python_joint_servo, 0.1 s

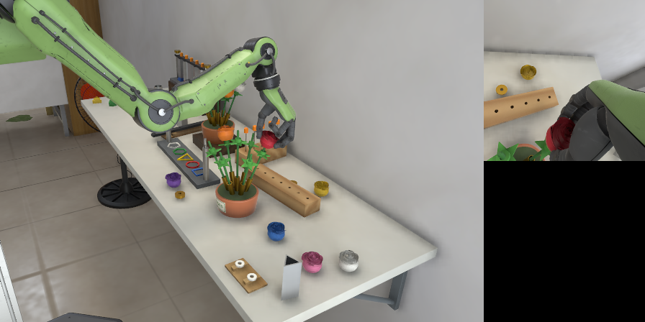R joints 35 17 81 -106 40, 570 -313 1055, -26 22 -94, 60 -73 -34, 34, tips 15 22 124, 24 72 125, 5 71 125, -10 42 56. Torso joints 881. Base. Camera -88 -1078 1492, 54 72 -45, 81 -59 2
arm.servo_j([0.613, 0.293, 1.406, -1.847, 0.703])
arm.gripper.move(0.034)
arm.move_thumb(0.015, 0.022, 0.124)
arm.move_index(0.024, 0.072, 0.125)
arm.move_middle(0.005, 0.071, 0.125)
arm.move_ring(-0.010, 0.042, 0.056)
torso.move(0.881)
base.move(0.000, 0.000, 0.000)

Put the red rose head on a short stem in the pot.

arm.servo_j([0.598, 0.288, 1.403, -1.835, 0.708])
arm.gripper.move(0.019)
arm.move_thumb(0.017, 0.049, 0.116)
arm.move_index(0.021, 0.055, 0.120)
arm.move_middle(0.006, 0.057, 0.120)
arm.move_ring(-0.010, 0.043, 0.056)
